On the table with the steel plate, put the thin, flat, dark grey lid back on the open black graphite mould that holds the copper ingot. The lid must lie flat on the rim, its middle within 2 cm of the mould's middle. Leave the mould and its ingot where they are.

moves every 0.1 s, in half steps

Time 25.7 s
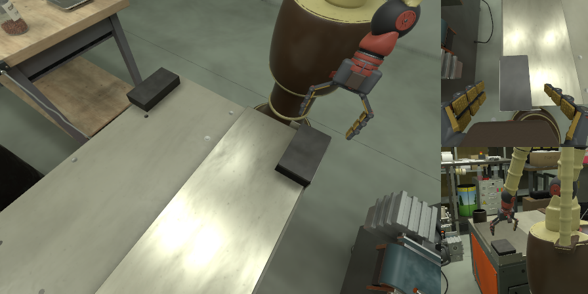C559 R581620342476591465418500557132e605466416

hold
hold
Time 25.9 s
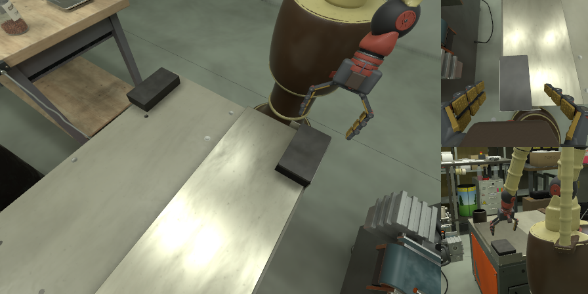C559 R581620342476591465418500557132e605466416

done
